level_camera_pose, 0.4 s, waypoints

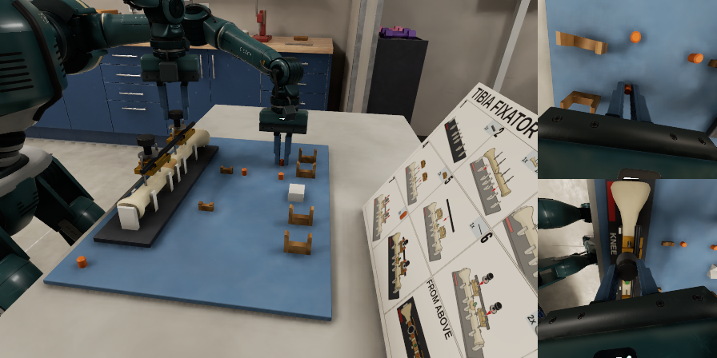R -199 233 731, 0 100 0, 99 0 12, 31. L 39 358 771, -1 99 -11, -99 0 15, 11. Base. Camera 1225, 1 47 88, 100 -2 0
R450558433500600500599500512031 L510590443499599489401500515011 B500500500

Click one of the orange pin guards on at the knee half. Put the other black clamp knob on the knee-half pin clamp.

R450558433500600500579500562045 L510590443499599489401500515000
